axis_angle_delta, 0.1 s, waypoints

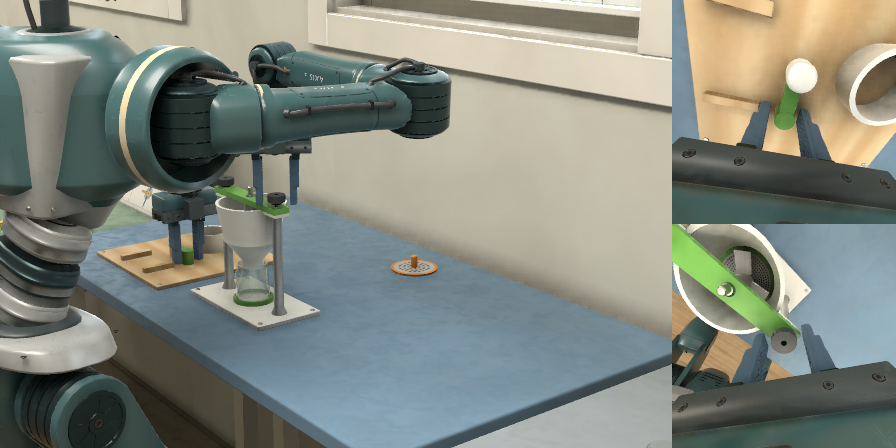R 358 -80 203, 0 1 -100, 68 -73 0, 42. L 433 223 25, 0 -1 -100, 97 -23 0, 33. Base. Camera -858 -1261 658, 72 63 -28, 65 -76 -1

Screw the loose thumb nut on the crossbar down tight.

right position: -0.2 -1.3 0.4; rotation: -0.10 -0.04 0.99 0.7
left position: 0.0 0.0 0.1; rotation: 0.03 0.08 1.00 0.5
base: 0.0 0.0 0.0
